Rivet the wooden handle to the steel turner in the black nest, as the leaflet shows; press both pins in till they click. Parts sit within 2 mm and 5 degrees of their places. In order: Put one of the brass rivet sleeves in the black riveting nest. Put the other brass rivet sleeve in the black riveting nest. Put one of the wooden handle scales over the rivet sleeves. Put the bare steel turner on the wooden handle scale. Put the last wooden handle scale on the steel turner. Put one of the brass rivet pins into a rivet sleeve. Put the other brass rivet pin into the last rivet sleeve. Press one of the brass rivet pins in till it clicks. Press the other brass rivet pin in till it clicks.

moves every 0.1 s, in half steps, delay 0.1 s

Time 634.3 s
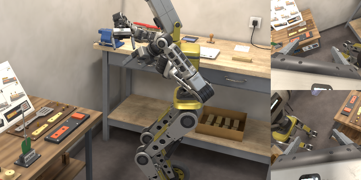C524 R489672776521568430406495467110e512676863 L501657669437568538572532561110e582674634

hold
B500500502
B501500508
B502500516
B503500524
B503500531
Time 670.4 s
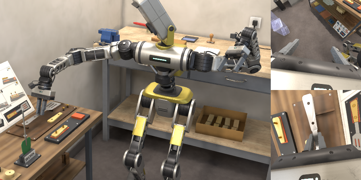C524 R388726665485593465408500540015e418679753 L612657660448568448457532585110e665674730

R607500472
R604502473
R594508474
R578516477
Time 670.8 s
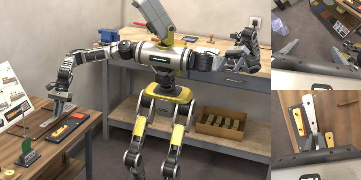C524 R411725659485593465408500540015e419681750 L612657660448568448458532585110e665674730

R552520486
R523516494
R504510499
R500506500
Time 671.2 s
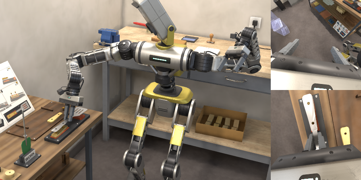C524 R422729656485593465408500540015e420684746 L612657660448568448458532585110e665674730

hold
hold
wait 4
R500502500
R500504500
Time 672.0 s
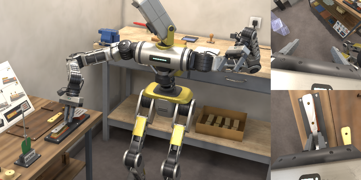C524 R422730656485593465408500539015e420684746 L612657660448568448458532585110e665674730

R500506500
R500506500
R500504500
R500504500
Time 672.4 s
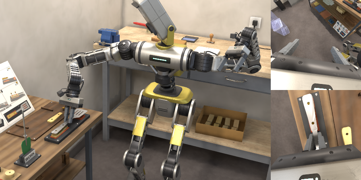C524 R422731655485593465408500539015e420684746 L612657660448568448457532585110e665674730

R500504500
R500504500
R500502500
hold
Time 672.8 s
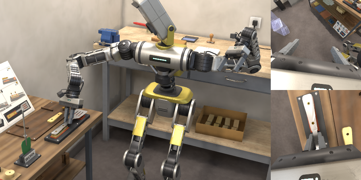C524 R422732655485593465408500539015e420685746 L612657660448568448457532585110e665674730

hold
R500506500
R502514501
hold
hold
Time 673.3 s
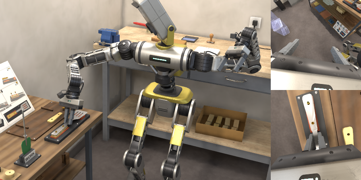C524 R422734655485593465408500539015e420685746 L612657660448568448458532585110e665674730

R500500500
hold
R500502500500500500527
hold
hold
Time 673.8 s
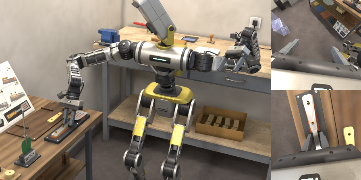C524 R422734656485593465408500539041e420685746 L612657660448568448458532585110e665674730

hold
R500496500
R500486500
R497472503
R487458517504500499500
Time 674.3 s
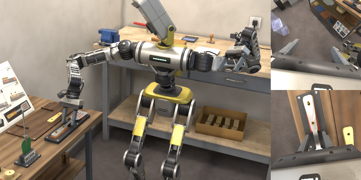C524 R423732656485593465408500539042e420685746 L612657660448568448457532585110e665674730

R471450533509500497500
R453462553512500493500
R440482568517500493500
R438500575519500491500
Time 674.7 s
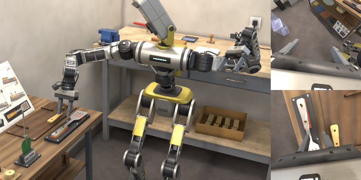C524 R415724664488595472408500539042e419680750 L612657660448568448458532585110e665674730

R441510572517500493500
R454524555512500493500
R468536536509500497500
R485532516
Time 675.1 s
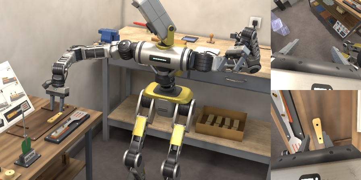C524 R404727677493598483408501539042e418676758 L612657660448568448458532585110e665674730

R494520507
R500508500
R500504500
hold
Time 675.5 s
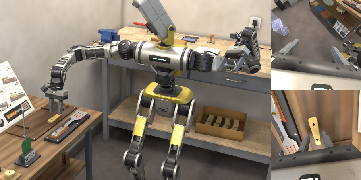C524 R403731679493598484408500539042e418677759 L612657660448568448457532585110e665674730

hold
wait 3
R500510500
R500522500
R502526501
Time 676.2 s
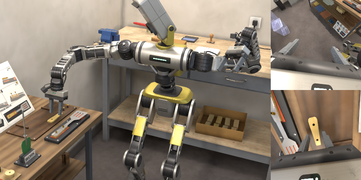C524 R403732679493598484408500539042e418677759 L612657660448568448457532585110e665674730

R500522500
R500516500
R500512500
hold
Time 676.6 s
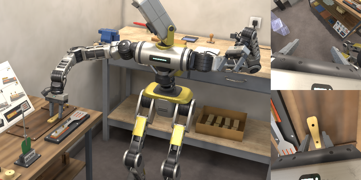C524 R403737679493598484408500539042e419678759 L612657660448568448458532585110e665674730

hold
hold
R501500498500500500460
R500500500500500500460
R500500500500500500469
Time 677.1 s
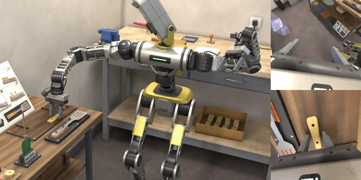C524 R403737679493598484408500539031e419678759 L612657660448568448458532585110e665674730

hold
R500490500
R500476500
R503460490
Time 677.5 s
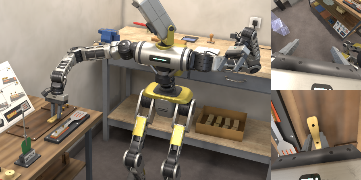C524 R403737679493598484408500539026e419678759 L612657660448568448458532585110e665674730

R509446476
R516446453e497500453
R523462430
R528480412
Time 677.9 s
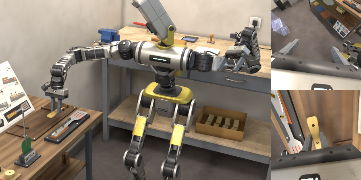C524 R405726674493598484408500539026e418678754 L612657660448568448458532585110e665674730

R532492407
R531496409
R531502411
R526508420
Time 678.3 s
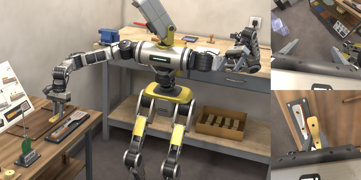C524 R411724655493599484408500539026e421681734 L612657660448568448457532585110e665674730

R521514435
R515518458
R506518481
R501512496
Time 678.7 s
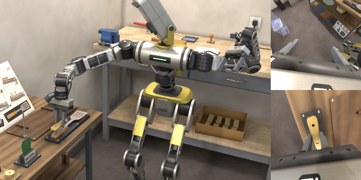C524 R416726641493599485408500539026e426683721 L612657660448568448457532585110e665674730

R500506500
R500502500
hold
hold
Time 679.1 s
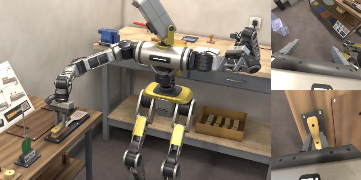C524 R416728640493598484408500539026e426683720 L612657660448568448458532585110e665674730

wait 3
R499502502
R499504502
R500506500
R500506500
R500506500
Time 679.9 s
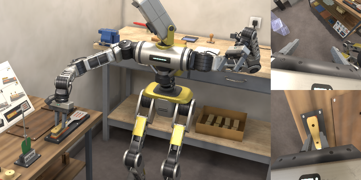C524 R416729640493598484408500539026e426684721 L612657660448568448458532585110e665674730

R500506500
R500506500
hold
R500502500
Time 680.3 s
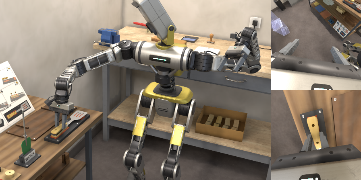C524 R416730640493598484408500539026e426684721 L612657660448568448458532585110e665674730

hold
R500502500
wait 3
R500504500
R500508500
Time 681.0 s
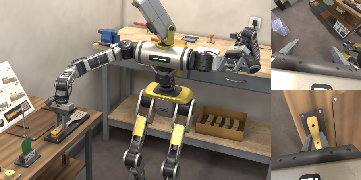C524 R416730640493598484408500539026e426684721 L612657660448568448457532585110e665674730

R500508500
hold
hold
R500500500500500500510
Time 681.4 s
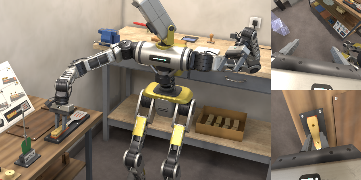C524 R416732640493598484408500539026e426685721 L612657660448568448457532585110e665674730

R500500500500500500508
hold
hold
R500494500
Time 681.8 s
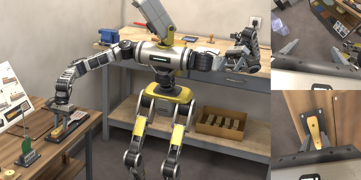C524 R416732640493598484408500539034e426685721 L612657660448568448457532585110e665674730

R500480500
R499468516498504501500
R494462546495508503500
R490470576494512505500
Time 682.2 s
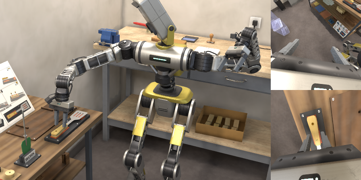C524 R416727643492598483409500541034e425684722 L612657660448568448457532585110e665674730

R488482597492516506500
R487492605490520505500
R487498607490520505500
R487500607490520505500
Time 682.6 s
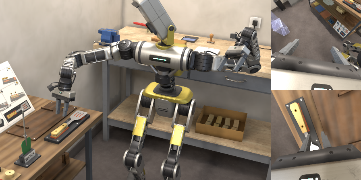C524 R413723663485596478415499552034e419681744 L612657660448568448458532585110e665674730

R487500607490518505500
R487500607490518505500
R487504605492518506500
R489512593492518506500
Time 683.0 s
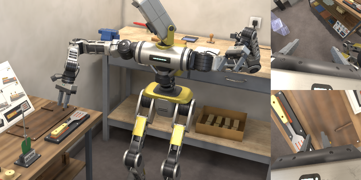C524 R410723686477593473423499564034e420669770 L612657660448568448458532585110e665674730

R490522574493514504500
R494526548495508503500
R496522520
R499514504
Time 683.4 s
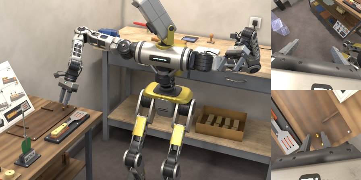C524 R408728700472591471429500570034e426655784 L612657660448568448458532585110e665674730

hold
R500502500
hold
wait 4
R499508502
